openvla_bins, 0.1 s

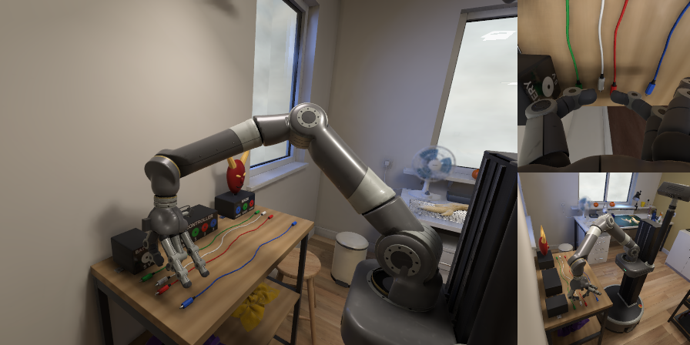R -265 264 679, -6 99 12, 84 11 -53, 21, tips 0 -23 158, 30 125 157, 0 21 160, -30 125 157. Base. Camera 1342, 5 -97 -25

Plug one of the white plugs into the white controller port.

127 129 128 128 130 128 37 128 128 128 128 128 128 128 128 128 128 128 128 128 128 128
